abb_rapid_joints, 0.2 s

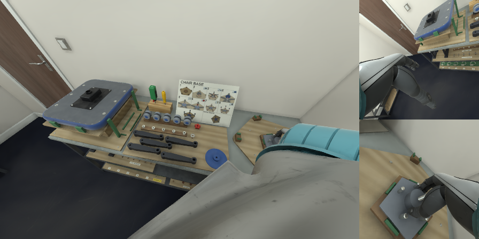R joints -30 48 39 39 89 -29 -34, 79 -791 63, -2 -1 -100, 61 -79 0, 51, tips 15 14 124, 21 79 126, 4 79 125. L joints -8 54 30 129 58 -88 17, 366 422 349, 0 0 -100, -100 0 0, 96, tips 15 12 123, 21 -106 124, 4 -106 125. Torso joints 445. Base. Head -34 48. Camera 95 -44 720, 55 -37 -74, -56 -83 0
T_ROB_R: MoveAbsJ [-30.3,48.0,38.8,39.2,89.0,-28.9,-34.2], vmax, fine, tool0;
T_ROB_R: g_MoveTo 50.8;
T_ROB_R: Set_thumb [15.3,13.6,124.4];
T_ROB_R: Set_index [21.1,79.2,125.6];
T_ROB_R: Set_middle [4.0,79.5,125.4];
T_ROB_L: MoveAbsJ [-8.1,54.1,30.2,129.4,57.5,-88.4,16.7], vmax, fine, tool0;
T_ROB_L: g_MoveTo 96.0;
T_ROB_L: Set_thumb [15.2,12.0,123.1];
T_ROB_L: Set_index [21.2,-105.7,124.2];
T_ROB_L: Set_middle [4.1,-106.2,125.3];
Set_torso [444.8];
Set_base [0.0,0.0,0.0];
Set_head [-34.1,48.0];

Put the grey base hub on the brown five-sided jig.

T_ROB_R: MoveAbsJ [-30.2,48.0,38.8,39.1,88.9,-29.0,-34.3], vmax, fine, tool0;
T_ROB_R: g_MoveTo 53.6;
T_ROB_R: Set_thumb [15.2,11.3,124.6];
T_ROB_R: Set_index [20.9,80.1,125.5];
T_ROB_R: Set_middle [3.9,81.4,125.5];
Set_head [-34.0,48.0];
